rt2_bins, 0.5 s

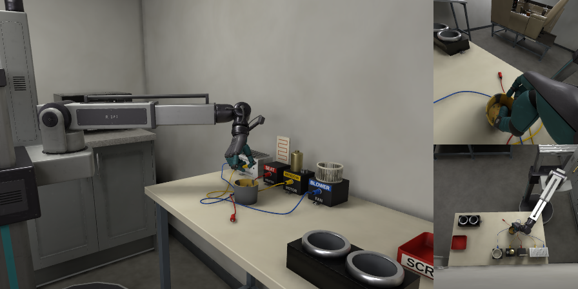R 555 -487 962, 22 -35 -91, -96 -23 -15, 9, tips 17 28 104, 18 67 105, 6 36 86, -9 32 78, -19 33 70. Base. Camera -151 -1325 1297, 55 81 -21, 82 -57 -1

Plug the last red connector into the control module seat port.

0 70 96 112 135 129 24 231 128 128 128 128 128 128 128 128 128 128 128 128 128 128 128 128 128 128
